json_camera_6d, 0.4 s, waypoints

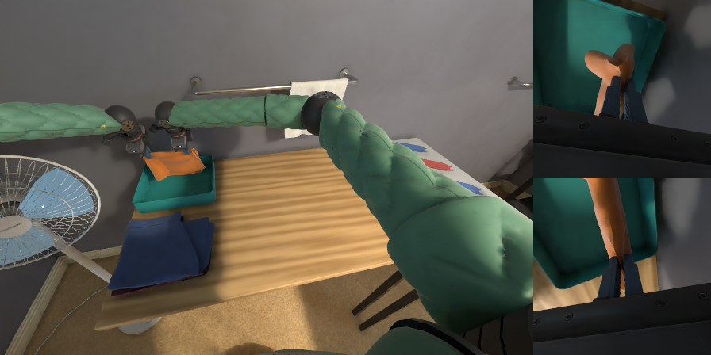R -343 -115 860, -7 47 88, -20 -87 45, 7. L -493 -94 836, -7 46 88, -19 -88 44, 7. Base. Camera 1493, 1 -72 -69
{"right": {"position": [-0.343, -0.115, 0.860], "rotation": [-0.978, 0.143, -0.152, -0.197, -0.873, 0.445], "gripper": 0.007}, "left": {"position": [-0.493, -0.094, 0.836], "rotation": [-0.978, 0.139, -0.154, -0.194, -0.876, 0.442], "gripper": 0.007}, "base": [0.000, 0.000, 0.000]}

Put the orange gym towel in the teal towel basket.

{"right": {"position": [-0.360, -0.114, 0.965], "rotation": [-0.979, 0.139, -0.147, -0.163, -0.972, 0.167], "gripper": 0.004}, "left": {"position": [-0.511, -0.091, 0.942], "rotation": [-0.978, 0.135, -0.157, -0.161, -0.973, 0.163], "gripper": 0.005}, "base": [0.000, 0.000, 0.000]}
